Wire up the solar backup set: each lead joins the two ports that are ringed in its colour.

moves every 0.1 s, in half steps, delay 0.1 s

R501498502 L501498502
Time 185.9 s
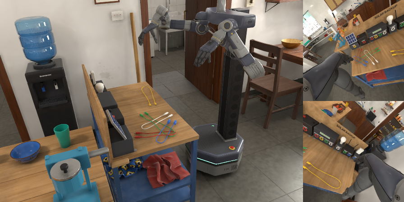C528 R487606683500600500403500477096t515488623i521606624m504606625r487607622l472604602e522586761 L568618595486599503581510558096t515512623i521394624m504394625r487393622l472396602e642629585

R501504502 L501504502
R503520503e500520500 L501518502e500520500
R501536502e500538500 L503534503e500536500
R501544502e500546500 L501544502e499546502
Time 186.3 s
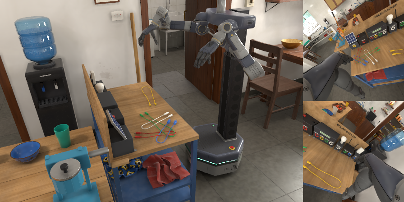C528 R487609683500600500403500477096t515488623i521606624m504606625r487607622l472604602e522588761 L568621595486599503581510558096t515512623i521394624m504394625r487393622l472396602e643631586

R501542502e500542500 L501542502e499544502
R501534504e500538500 L501534502e497536497
R501518504e501526498 L503518503e496520493
R503504503
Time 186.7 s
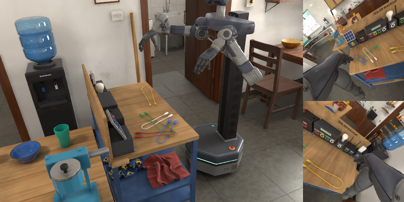C528 R487618683500600500403500477096t515488623i521606624m504606625r487607622l472604602e522597761 L568630595486599503581510558096t515512623i521394624m504394625r487393622l472396602e643641586

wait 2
R501500502
hold
Rm500498500
Ri498500500m500481499r500489501l500498501
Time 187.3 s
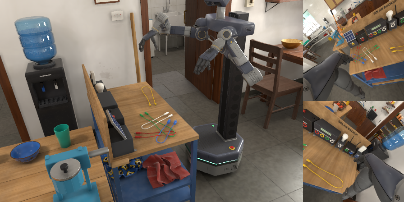C528 R487618683500600500403500477096t515488623i521606624m504606625r487607622l472604602e522598761 L568630595486599503581510558096t515512623i521394624m504394625r487393622l472396602e642641585

Ri496500500m500456485r500458494l502476507
Ri495500500m502444462r502436467l506446496
Rm502458456r503448447l507438468
Ri498500500m502482468r502476456l504462454
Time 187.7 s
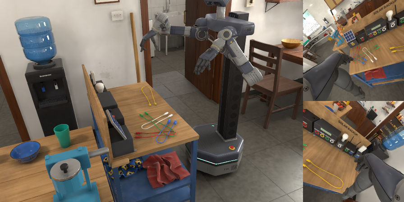C528 R487618683500600500403500477081t515488623i517606624m504562610r488564614l474578609e522598761 L568630595486599503581510558096t515512623i521394624m504394625r487393622l472396602e642641585

Rm501496486l502488462
Rm500499494l500500484
Rt500501500i500499500m500500496r500501495l501500494 Lt500499500i500501500m500501500r500501500
R502504507495498497500t500509501i500491501m500500497 L492508506505498505500t500491501i500509501m500509500r500509500l500507504
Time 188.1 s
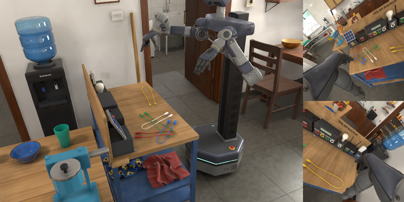C528 R487618683500600500403500477072t515488623i516605624m506544578r490540570l479539562e522598761 L568630595486599503581510558096t515512623i521394624m504394625r487393622l472396602e642641585

R503514511486492492500t500513501i500488501 L478524513512494511500t500489501i500513501m500512500r500512500l500509505
R504524516479488486500t500514499i499485495r500500499 L466540520518490517500t500485501i500514501m500512500r500512500l501509504
R507530520472486482500t500512493i500486489 L454550525525486521500t500487500i500512500m500512500r500512500l501510504
R508536523466482481500t500513486i501486483 L447560528530484527500t500498500i500501500m500501500r500507500l500505502
